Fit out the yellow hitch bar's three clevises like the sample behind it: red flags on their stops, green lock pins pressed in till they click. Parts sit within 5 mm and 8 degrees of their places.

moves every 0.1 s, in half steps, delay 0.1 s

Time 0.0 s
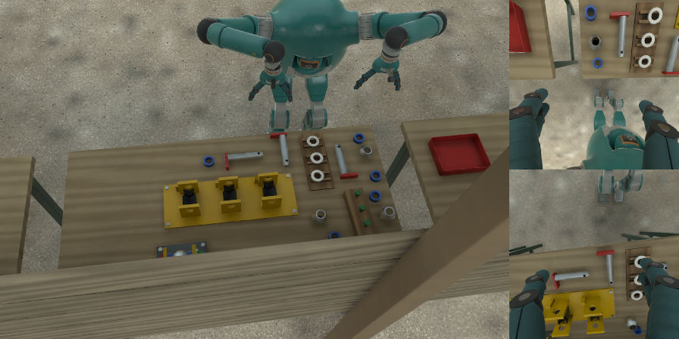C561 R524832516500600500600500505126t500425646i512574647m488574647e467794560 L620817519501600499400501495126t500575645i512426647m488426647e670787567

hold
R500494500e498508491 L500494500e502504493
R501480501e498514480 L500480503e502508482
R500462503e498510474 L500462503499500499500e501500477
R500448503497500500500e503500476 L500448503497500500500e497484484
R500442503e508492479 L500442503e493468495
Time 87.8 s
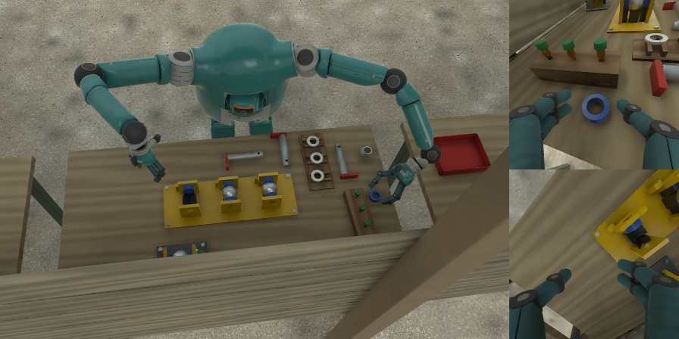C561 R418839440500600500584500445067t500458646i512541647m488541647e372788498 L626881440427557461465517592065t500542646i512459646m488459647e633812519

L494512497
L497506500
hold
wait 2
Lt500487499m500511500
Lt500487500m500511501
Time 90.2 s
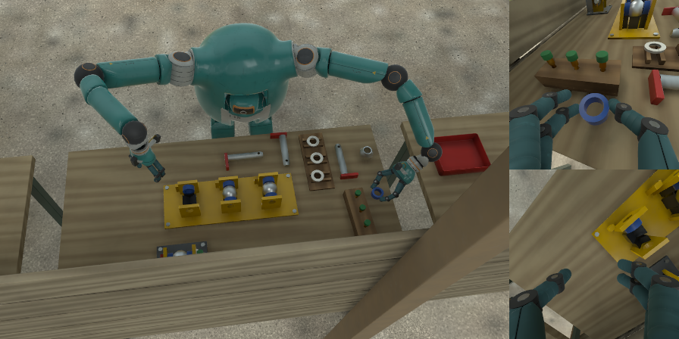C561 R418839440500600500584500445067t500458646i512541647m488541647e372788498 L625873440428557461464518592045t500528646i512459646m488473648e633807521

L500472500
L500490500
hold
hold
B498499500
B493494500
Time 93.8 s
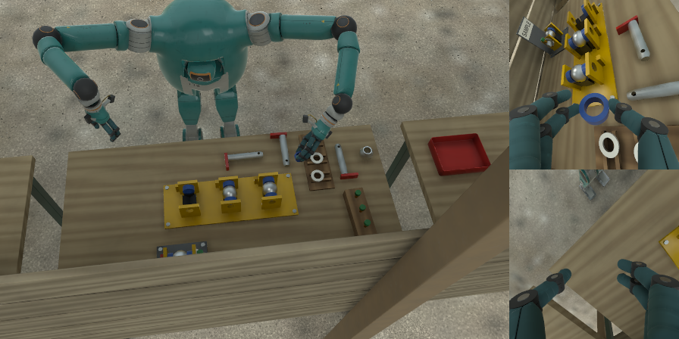C561 R374839481500600500583500445067t500458646i512541647m488541647e329788539 L547852466444569454505559581045t500528647i512459646m488473648e590795566

L372484454471530456500e456460421
L393492462476526462500e443440428
L414494470483520469500e428420435
L431496474486518472500e414410443
L425494471484520471500e394408442
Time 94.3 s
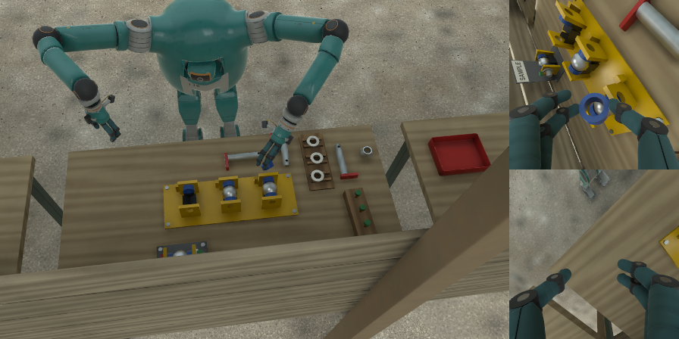C561 R374839481500600500583501445067t500458646i512541647m488541647e329788539 L517849455458575449546566560045t500528647i512459646m488473648e576781547

L406496464483524464500e356406433
L386500457482528457500e325418432
L375504454484532452500e311444439
L371506452484534450500e320476450
L368508452484536450500
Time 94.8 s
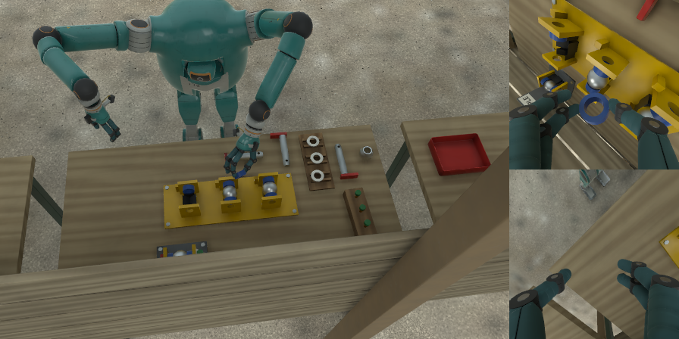C561 R374839481500600500583500445067t500458646i512541647m488541647e329788539 L491849445473579446578551536045t500528647i512459646m488473648e537760530

L369518454487536450500
L371526452491534449500
L380532457492532453500
L407540468495526464500
L439540480497518476500
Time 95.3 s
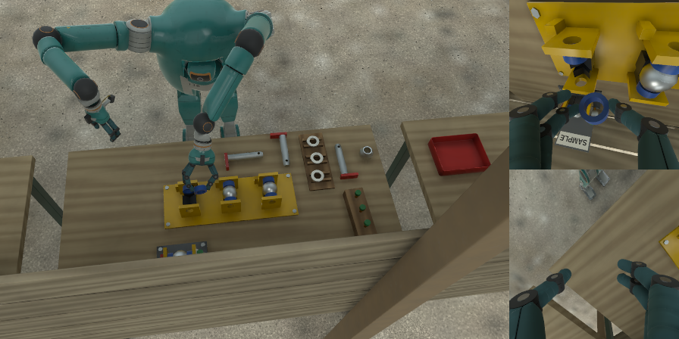C561 R374839481500600500583500445067t500458646i512541647m488541647e329788539 L457854432493582443599511503044t500528647i512459646m488473649e500771519

L472530490498508489500
L494518497
hold
L503502500
hold
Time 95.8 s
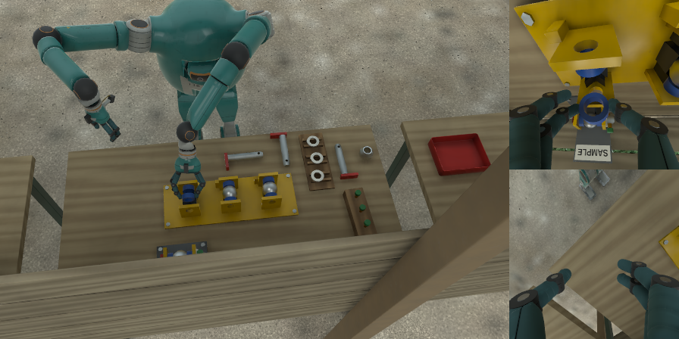C561 R374839481500600500583500445067t500458646i512541647m488541647e329788539 L449861430497581442600499495044t500528647i512459646m488473649e492780516

hold
L500498500
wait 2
L500508497497502500500
L499518496496502498500
L499532493493502498500
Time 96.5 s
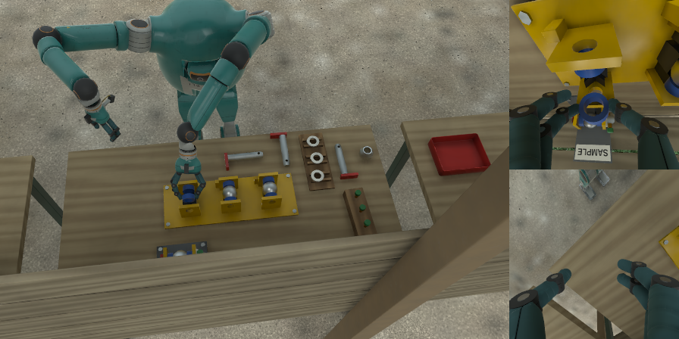C561 R374839481500600500583500445067t500458646i512541647m488541647e329788539 L449862429497581441600499494044t500528647i512459646m488473649e491780516

L499536490492500497500
L499536493494500500500
L500530494497500500500
L502520496
L500512497
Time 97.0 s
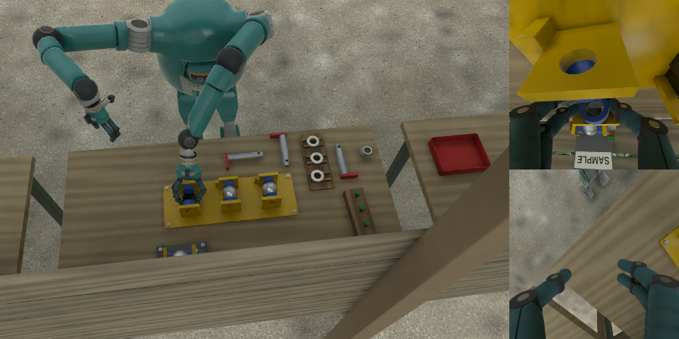C561 R374839481500600500583500445067t500458646i512541647m488541647e329788539 L449871427498578437600498494044t500528647i512459646m488473649e487785515

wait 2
L500500500
hold
Lt500501499m500510498
Lm500503500
Lt500501500i500499500m500499500
Lt500501500i500497500m500497500
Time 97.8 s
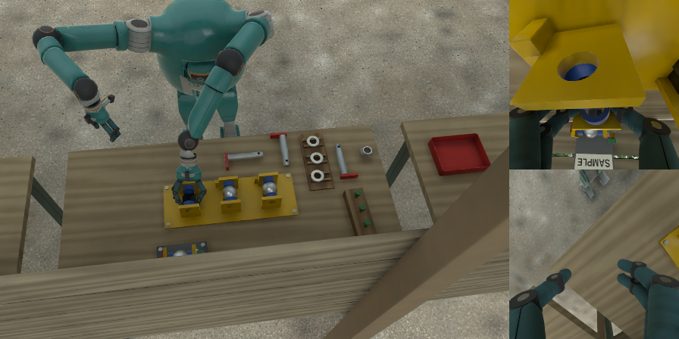C561 R374839481500600500583500445067t500458646i512541647m488541647e329788539 L449872427498578437600498494047t500530646i512459646m488473649e487786515

Lt500502500i500496500m500496499
Lt500504500i500495500m500496499
Lt500513499i500489500m500485498
Lt500511500i500492500m500488499
Li500497500m500492499
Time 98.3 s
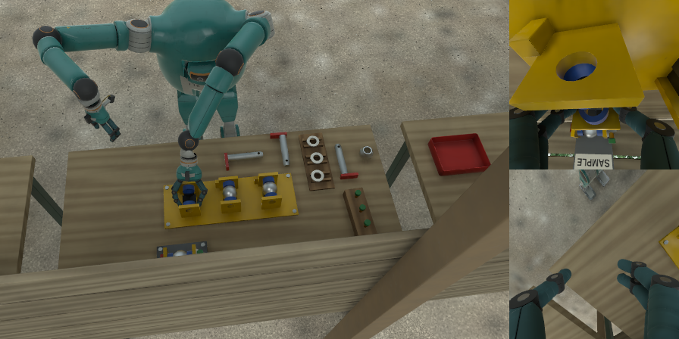C561 R374839481500600500583500445067t500458646i512541647m488541647e329788539 L449872427498578437600498494063t500538646i512451647m488463648e487786515

Lt500505500i500499500m500495499
L501490504t500504499i500501500m500496499
L500476508i500502500
L502454514i500505500m500498500
L506438519500502497500t500501500i500505500
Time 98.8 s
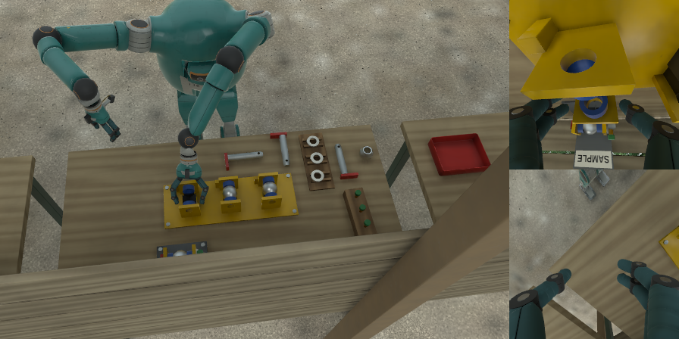C561 R374839481500600500583500445067t500458646i512541647m488541647e329788539 L449868428498578437600498494076t500546645i512450647m488455646e487784516

L530430524503504489500i500504500
L559436530508508479500e553440517
L589448536511512471500e587450507
L610460538516516464500e609468498
L623470540518518460500e622484498
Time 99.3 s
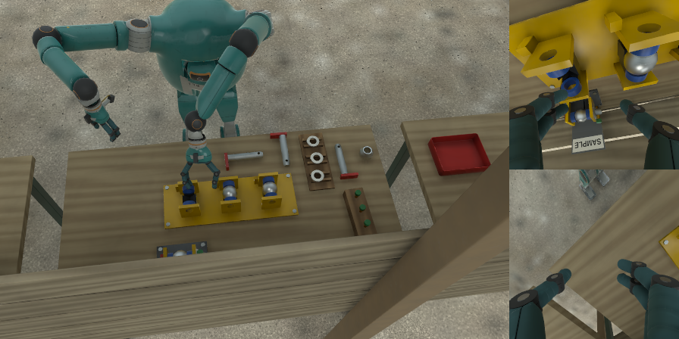C561 R374839481500600500583500445067t500458646i512541647m488541647e329788539 L464852436507581442597481486075t500546645i512454647m488455647e499769520

L631474541519518458500e614490504
L630482542520518460500e604496511
L624486542520518463500e587496516
L625488540522518464500e577492522
L625492540524516464500e573500521
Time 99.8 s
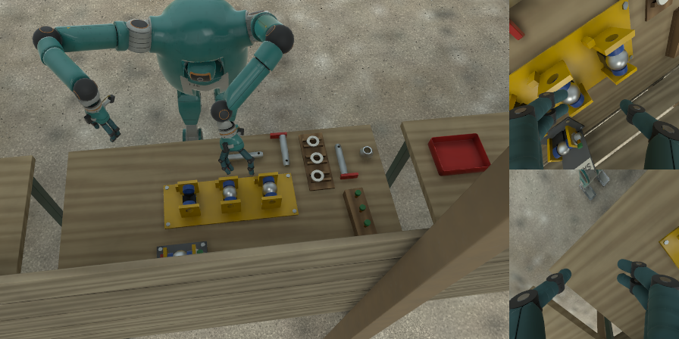C561 R374839481500600500583500445067t500458646i512541647m488541647e329788539 L499846447528584453581453465075t500546645i512455647m488455647e527766522

L624498542526516466500e573508521
L623500540527518467500e574514522
L624502539528518469500e568514525
L623504540530516470500e568520525
L623508540531516469500e564522526
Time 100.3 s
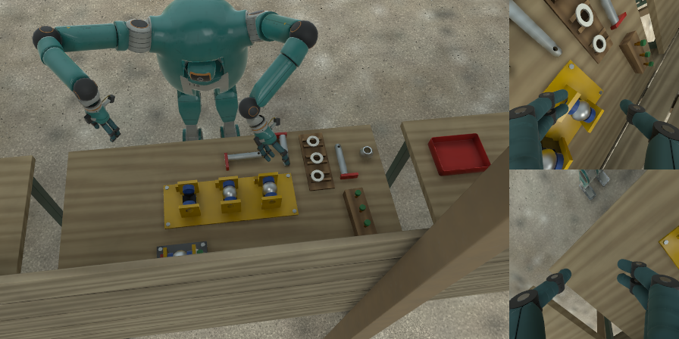C561 R374839481500600500583500445067t500458646i512541647m488541647e329788539 L532846458547582468557444440075t500546645i512455647m488455647e548768529

L623508540533516471500e562526527
L623516540534516472500e560530527
L624514539534514475500e558534528
L627520542537514475500e555538528
L630524542540514475500e554542530
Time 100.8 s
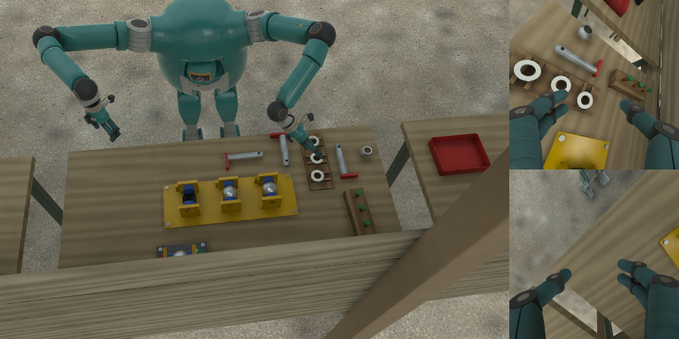C561 R374839481500600500583500445067t500458646i512541647m488541647e329788539 L566849469563576484534454418075t500546645i512455647m488455647e564775536

L628526541538514476500e547540528
L623534540538514479500e539540522
L617542540539512481500e530538516
L611548537541510482500e526546508
L595556530535510485500
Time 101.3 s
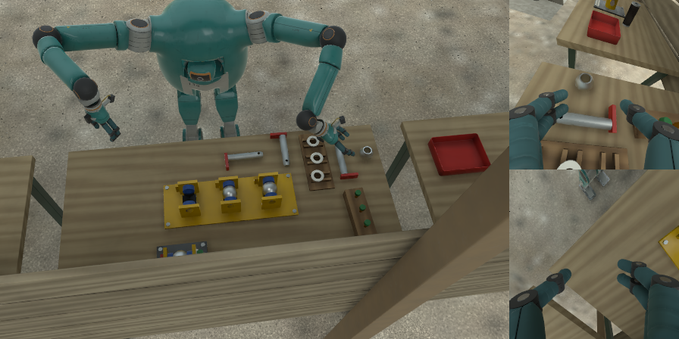C561 R374839481500600500583500445067t500458646i512541647m488541647e329788539 L600858481576564502517483403075t500546645i512455647m488455647e576786543

L577558525529508487500
L545542514517504492500e506532495
L517530507507502496500e505528493
L504514502e503510500
Le501502501
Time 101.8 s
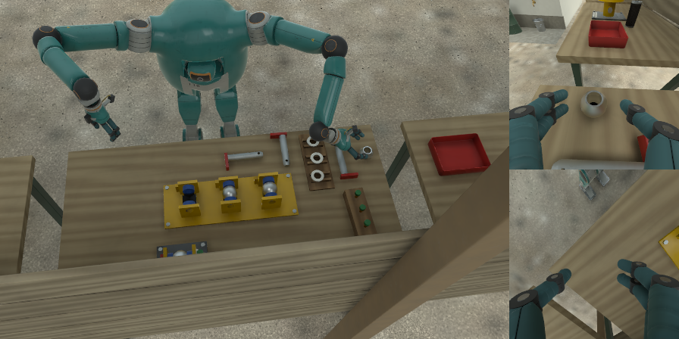C561 R374839481500600500583500445067t500458646i512541647m488541647e329788539 L614869485581557510512500401075t500546645i512455647m488455647e579796542

hold
hold
hold
L503510500t500499500i500501500m500501500
L510520499t500490500i500507500m500507500
L517534501t500497500i500503500m500503500
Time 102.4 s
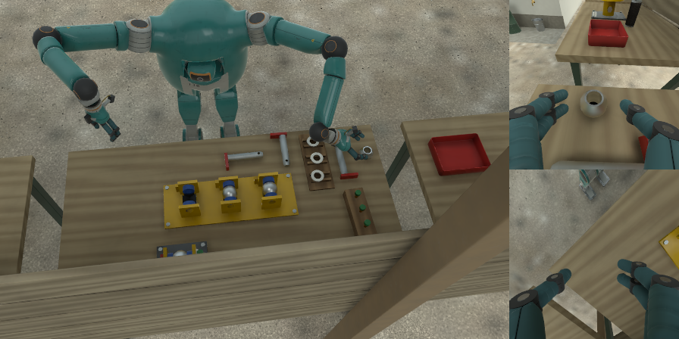C561 R374839481500600500583500445067t500458646i512541647m488541647e329788539 L614871485581557509512500401074t500546645i512455647m488455647e579797542

L523542501t500490500i500508500m500508500
L521544502t500502500i500500499m500501500
L518534502i500499500m500499500
L511522501
L506514500m500498500
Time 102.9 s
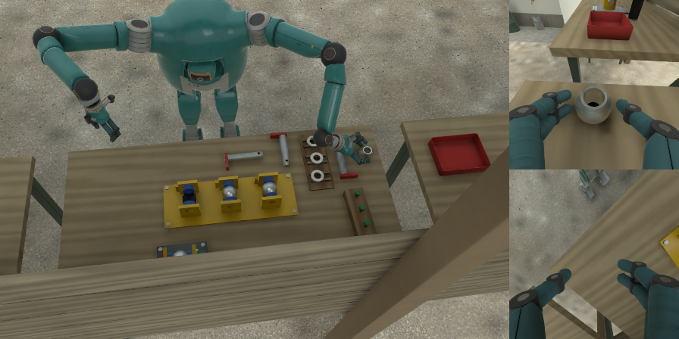C561 R374839481500600500583500445067t500458646i512541647m488541647e329788539 L619880486582557510512500401065t500542645i512459646m488460647e579802540

hold
L500502500
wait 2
Lt500492500i500508500m500508500
Lt500488500i500512500m500512500
Lt500488500i500512500m500512500
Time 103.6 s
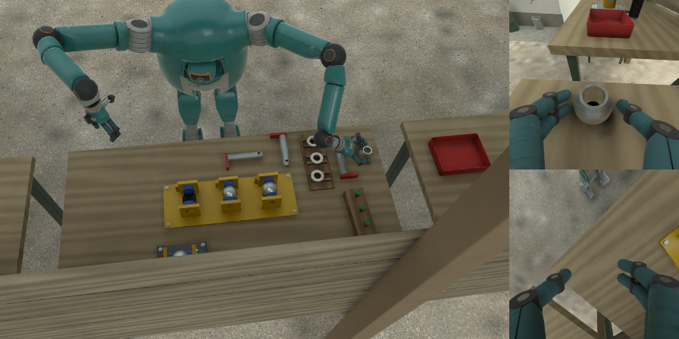C561 R374839481500600500583500445067t500458646i512541647m488541647e329788539 L620882486581557509511500401060t500539646i512462647m488462647e579803539

Lt500497500i500503500m500503500
Lt500487497i500509498m500510498
Lt500474492i500519495m500520495
Lt500466487i500526492m500526492
Lm500526492
Lt500466486i500528491m500529491
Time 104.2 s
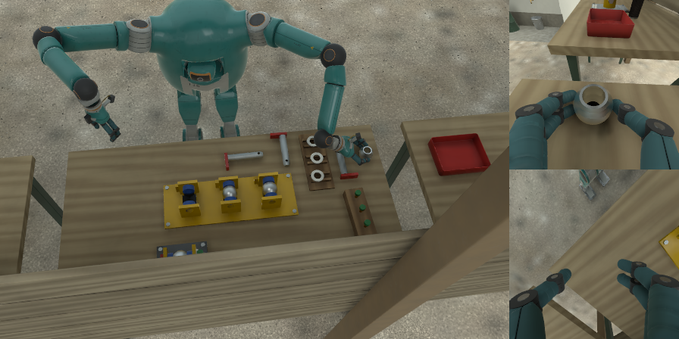C561 R374839481500600500583500445067t500458646i512541647m488541647e329788539 L620882485581557509511500401047t500532645i512468646m488467646e579803539

Li500528492
L501498501
L501488501
L497476500
L481454493494498503500
L460436488486496505500
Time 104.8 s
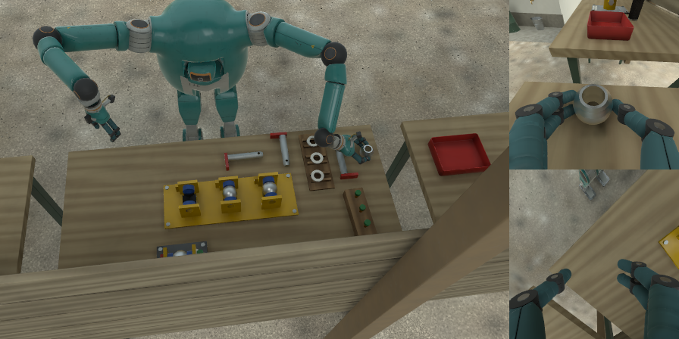C561 R375839481500600500583500445067t500458646i512541647m488541647e329788539 L619879486581557509512499401047t500531645i512468646m488467646e579802540

L433428480474492507500
L411432473467490511500
L394438466462488515500e490464501
L384444464461486516500e482468489
L376452461459484518500e478474479
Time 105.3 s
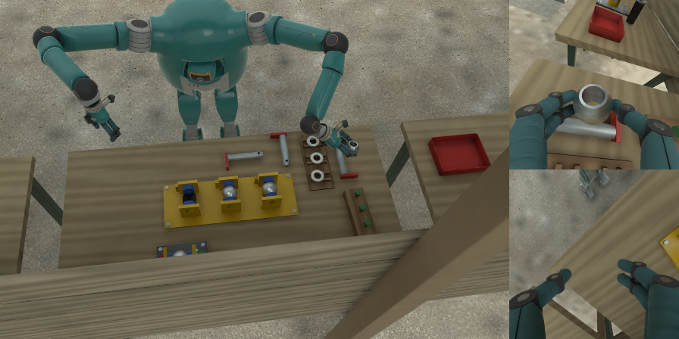C561 R374839481500600500583500445067t500458646i512541647m488541647e329788539 L598862479575567498521474406047t500531645i512468646m488467646e579793544

L374460462461482519500e473480473
L373464461462482521500e468484467
L373468461462482521500e464484463
L372474462463482522500
L372476459465480524500
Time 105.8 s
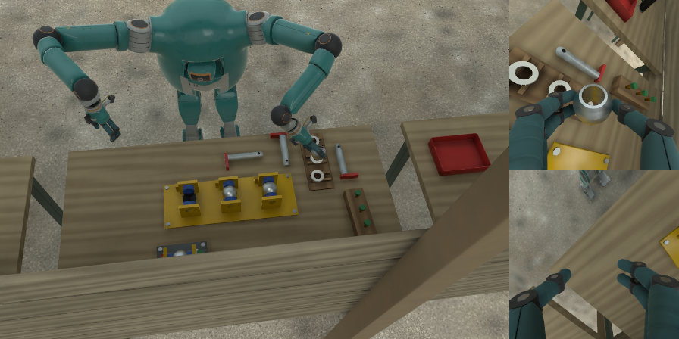C561 R374839481500600500583500445067t500458646i512541647m488541647e329788539 L564853468563576483542449425047t500531645i512467646m488467646e572788536

L377482463468480524500
L381484464470480524500
L379486464472480525500e444492459
L373486461470480527500
L370488461469480528500
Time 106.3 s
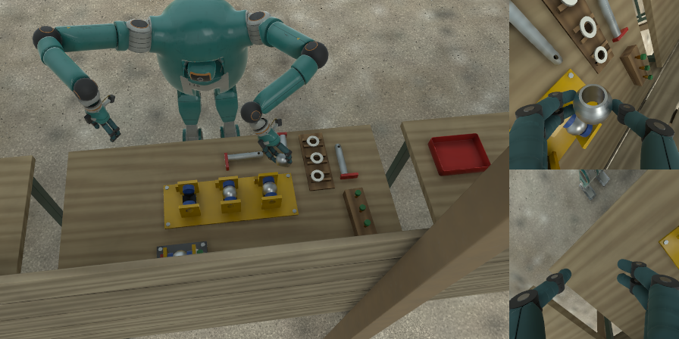C561 R374839481500600500583500445067t500458646i512541647m488541647e329788539 L530849458549582471566443451047t500531645i512467646m488467646e559787525

L370492461472478531500
L373494461473478533500
L372494459474478531500
L370498461476478533500e422512468
L372500462477478534500e425514474
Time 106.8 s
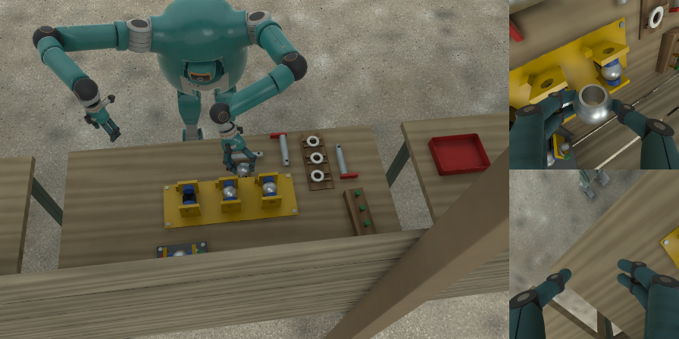C561 R374839481500600500583500445067t500458646i512541647m488541647e329788539 L495847447532585458588457480047t500531645i512467646m488467646e541789514

L372502462478478536500e422518476
L373506461480478537500e418526477
L377506460481480536500e417528483
L387510465484482533500e423530489
L408520473487486528500e437532493
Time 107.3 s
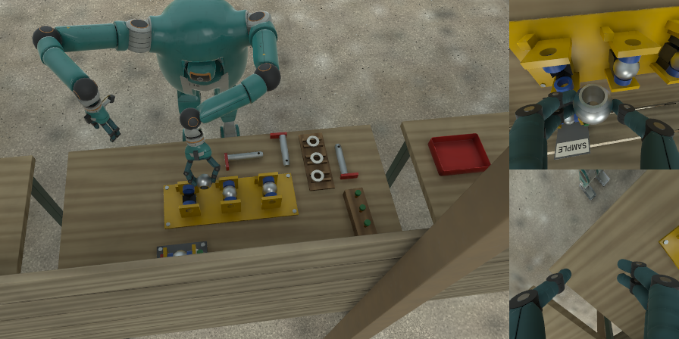C561 R374839481500600500583500445067t500458646i512541647m488541647e329788539 L461849436514584447599487504047t500531645i512467646m488467646e518795508

L432528481489488521500e451528496
L464526487492494512500
L489518497
L503508500
hold
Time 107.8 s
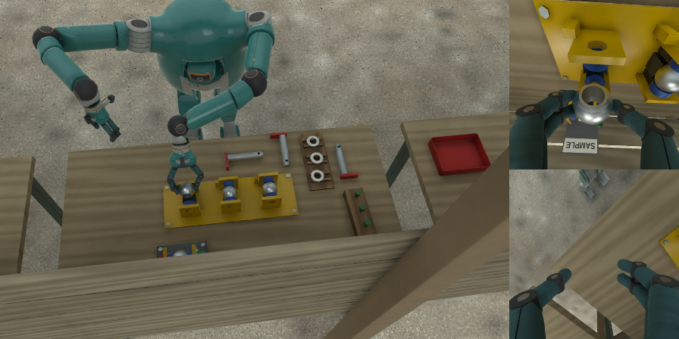C561 R374839481500600500583500445067t500458646i512541647m488541647e329788539 L448856432507582443599500512047t500531645i512467646m488467646e507802506

hold
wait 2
L501506501
L501514501
L501526501501502499500
L500532500
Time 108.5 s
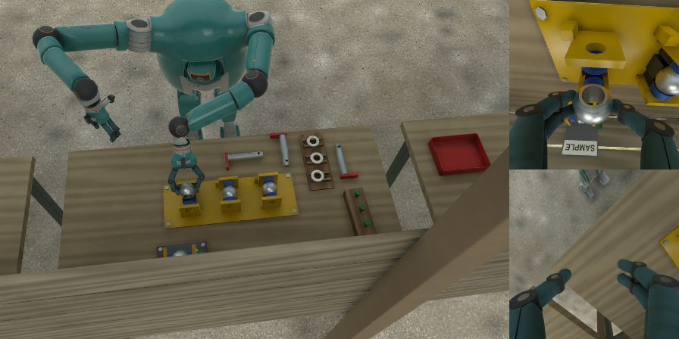C561 R374839481500600500583500445067t500458646i512541647m488541647e329788539 L448858432507582443599500511047t500531645i512467646m488467646e508803506

L500538500
L501540501
L501536501
L501528501
L500518500
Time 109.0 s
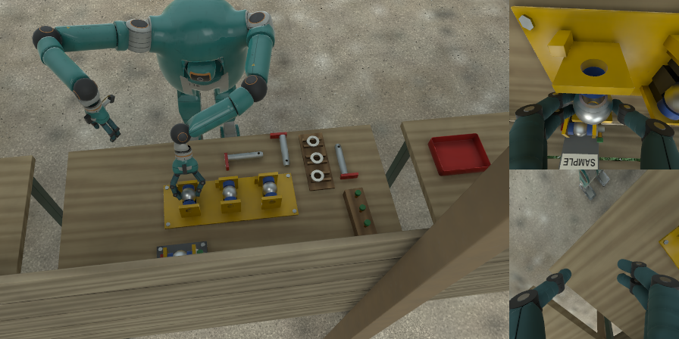C561 R374839481500600500583500445067t500458646i512541647m488541647e329788539 L449868432507582443599499511047t500531645i512467646m488467646e507809506

L499510501
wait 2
L500502500t500475492i500522494m500522494
Lt500491498i500508499m500508499
Lt500501500i500499500m500499500
Lt500502500i500498500m500498500
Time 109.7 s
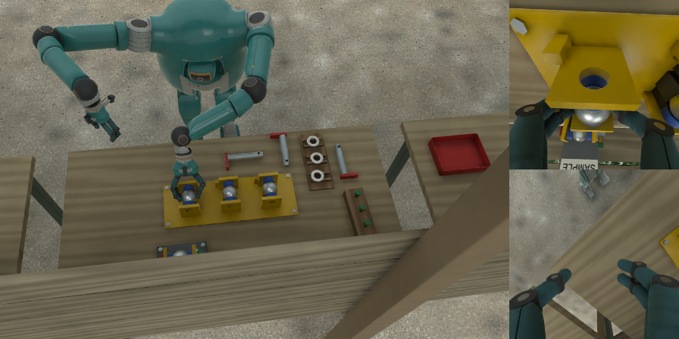C561 R374839481500600500583500445067t500458646i512541647m488541647e329788539 L448871432506582443599500511048t500532645i512467647m488467647e507810505

Lt500502500i500497500m500497500
Lt500503500i500496500m500496500
Lt500512500i500489500m500488500
Li500491500m500490500
Lm500494500
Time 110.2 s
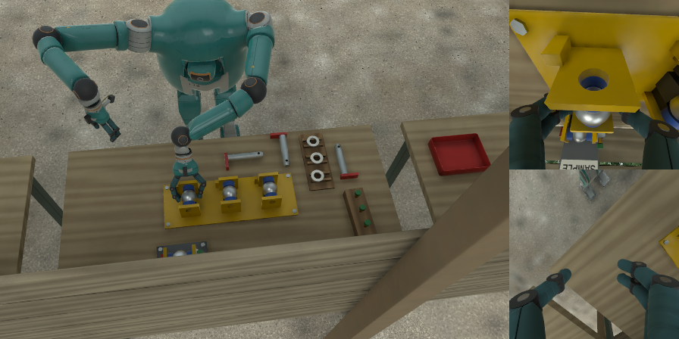C561 R374839481500600500583500445067t500458646i512541647m488541647e329788539 L448871432506582443599499511065t500541645i512459647m488458647e507811505

Lt500503500
Rt500508500i500492500m500492500 L500492503
Rt500503500i500498500m500498500 L500482503
R511496501500494500500t500510498i500492499m500492499 L501462507
R531492502500484500500t500505500i500495500m500495500 L501442513500502500500
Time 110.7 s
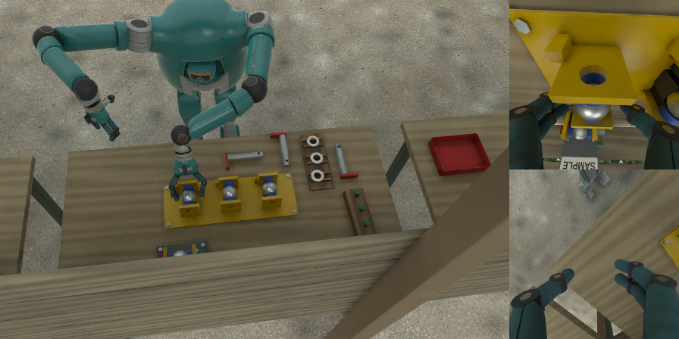C561 R374839481500600500584500445058t500462646i512538647m488538647e329788539 L449869433507582443599499511074t500546645i512455647m488455647e508810505

R562486500500468500500t500505500i500495500m500495500 L512426519503506497500
R594484499500452500500t500503500i500498500m500498500 L528424526507512493500
R613484500500442500500t500512498i500491499m500491499 L553424535512520489500
R616490500500442500500t500504500i500497500m500497500e557480435 L576430545516528485500e583442517
R616496500501442499500t500498500i500500501m500499500e563484435 L592440554519532483500
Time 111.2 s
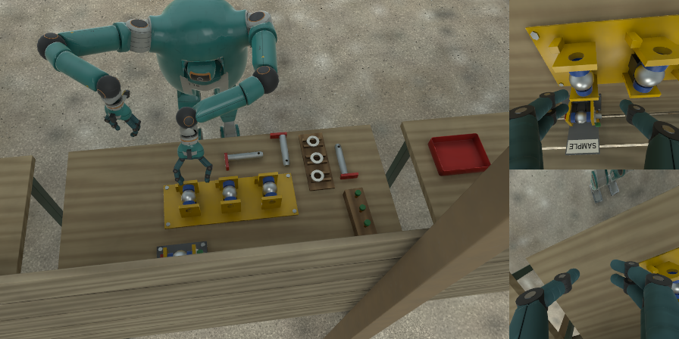C561 R396835481499600500598501481039t500473645i512529646m488529646e336785528 L457850440505585447600493499074t500546645i512455647m488455647e517798507

R620500502501440499500i500503501m500503501e571488433 L600448560519536483500
R623506502500438500500i500502500e581492432 L603462560519536483500
R625508501499438499500e588494437 L606466561521536484500
R622514501500438497500e589498444 L604474562519536485500
R613516500500440497500 L603480560518536487500
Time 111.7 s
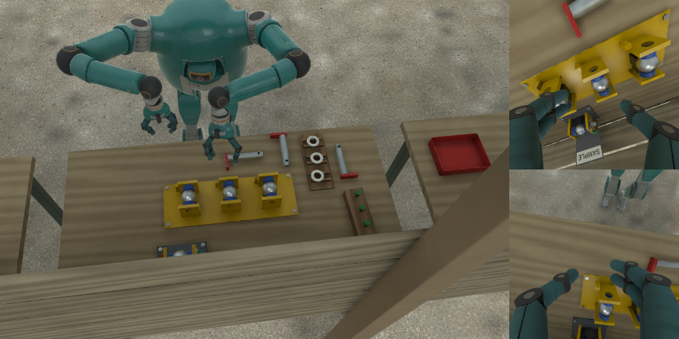C561 R428837481499600500593501536045t500469645i512531647m488531647e357782511 L483838456504592461592481465074t500546645i512455647m488455647e543787516

R613520500499442499500 L603484560519536488500
R616528500500440500500 L604486562520536490500
R616534500500438500500e605520464 L607490562519536491500
R615540502500438500500e606526471 L607492562517538492500
R612548501499438499500e604532478 L607496565517540492500
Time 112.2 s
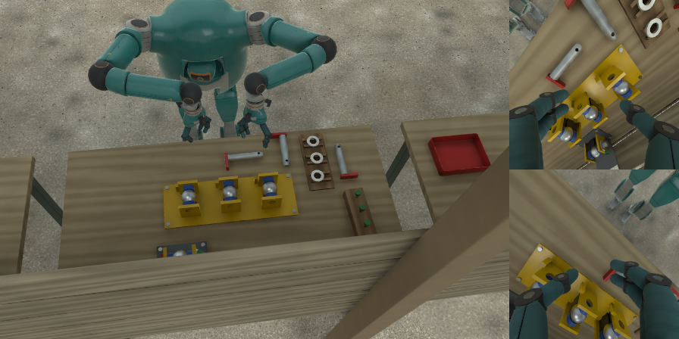C561 R459844482499600500559500581045t500469645i512531646m488531647e384786498 L511834473502597475573481434074t500546645i512455647m488455647e567787532

R609558501500438497500e603538485 L607500565517540492500
R600568501499438499500 L604502562517538495500
R592578500499436499500 L602504559517536495500
R576580501499442499500 L599508559517538498500
R555576501500454500500 L600514560517538498500
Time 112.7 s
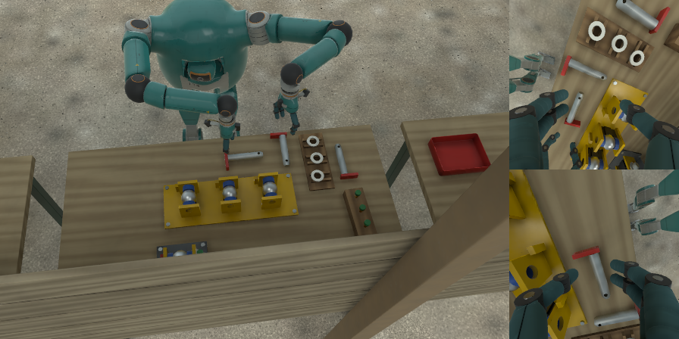C561 R486861482500600500505500600045t500469645i512531646m488531647e411797495 L540835490501599490544490411074t500546645i512455647m488455647e583789553

R534560502500470500500 L591516553514534498500
R516540499499486499500 L566514540510526499500
R503520497499496499500 L537510523507516499500
R499508499 L515504508
R500502500
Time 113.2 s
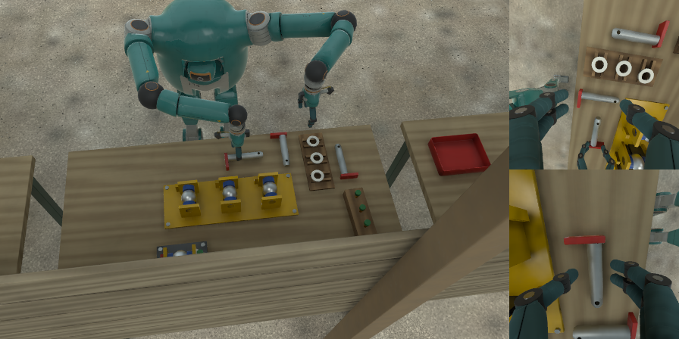C561 R493873482500600500486500599045t500469645i512531646m488531647e420807495 L557838501500600500522500402074t500546645i512455647m488455647e589791568

L500500500500500500500
hold
hold
hold
R500508500t500502500i500498500m500497499
R499516501t500510498i500492499m500491498
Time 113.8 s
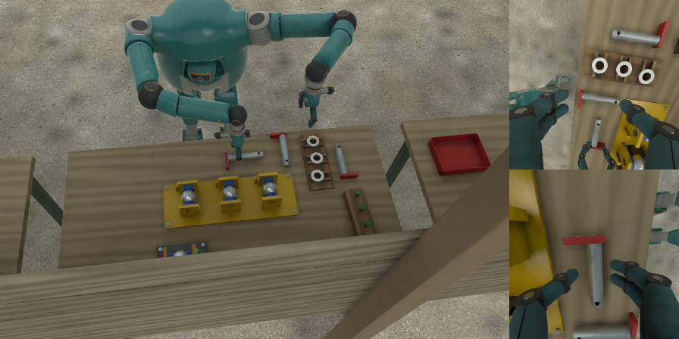C561 R493873482500600500487500599045t500469645i512531646m488531647e420807495 L557838501500600500521500402074t500546645i512455647m488455647e589791568

R500530503t500503500i500497500m500497500e500510500
R501538504t500512497i500490498m500490498e500514500
R501540504t500497502i500502501m500502501e501518499
R500534503e499518499
R500520500t500493502m500505501e500512500
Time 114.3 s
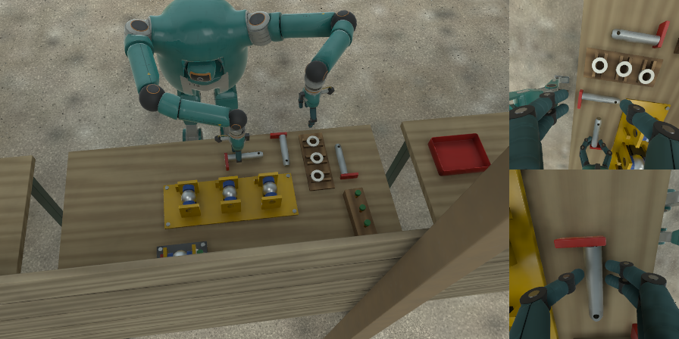C561 R493881483500600500487500599028t500478644i512524646m488523645e420810495 L557838501500600500521500402074t500546645i512455647m488455647e589791568

R500510500i500502500e499504501
hold
hold
R500500500
hold
Rt500505500i500496500m500496500
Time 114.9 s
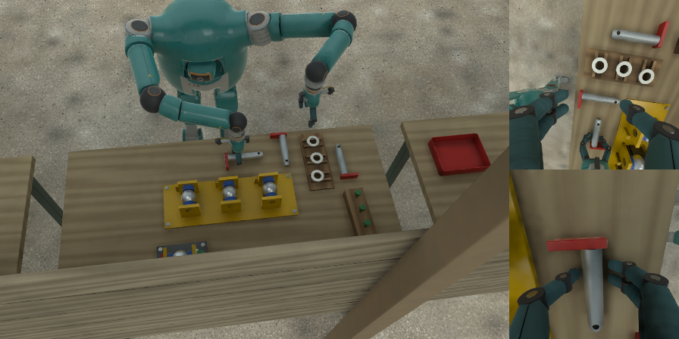C561 R493884483500600500487500599040t500471646i512528647m488528646e421812495 L557838501500600500521500402074t500546645i512455647m488455647e589791568

Ri500495500m500495500
Rt500506500i500495500
Rt500506500i500495500m500495500
Rt500506500i500495500m500495500
Rt500500499i500495500m500495500
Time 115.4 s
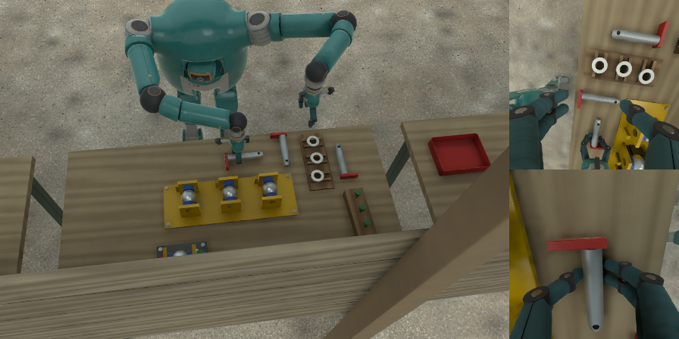C561 R493884483500600500487500599028t500477646i512522647m488522646e421812495 L557838501500600500521500402074t500546645i512455647m488455647e589791568

Rt500499499i500495500m500495500
Rt500502499i500499500m500500499
Rt500516495i500492497m500492497
Rt500528488i500483493m500484493
Rt500535482i500476489m500476490
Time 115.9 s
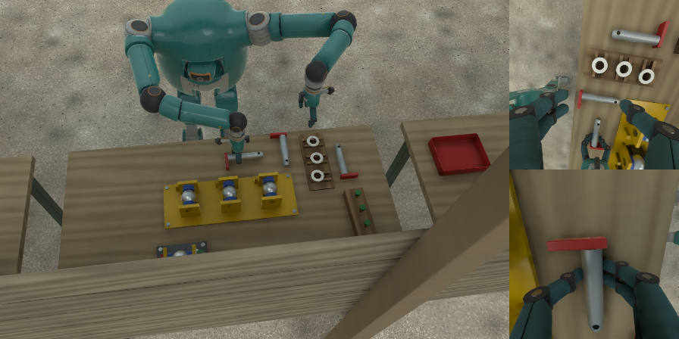C561 R493884483500600500487500599023t500478645i512518646m488519646e421812495 L557838501500600500521500402074t500546645i512455647m488455647e589791568

hold
Rt500532483i500476489m500476490
hold
R500492500
R500484500 L500500500
R500468500499502499500
R499454499499506499500
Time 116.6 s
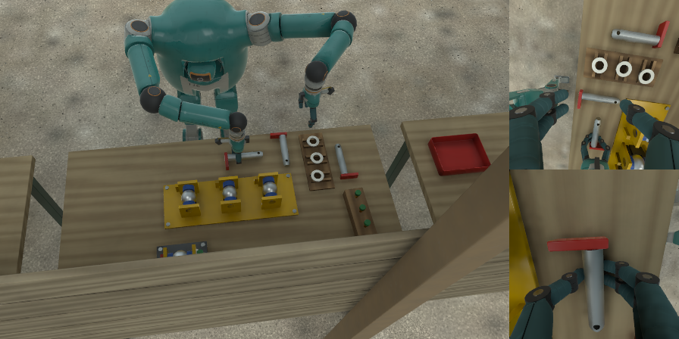C561 R493884483500600500487500599021t500480645i512518646m488518646e420812495 L557838501500600500521500402074t500546645i512455647m488455647e589791568

R494432500498518504500
R489408499498530507500
R483394496495540510500e501432510
R476392495494548511500e499426514
R468392494492550512500e492432515
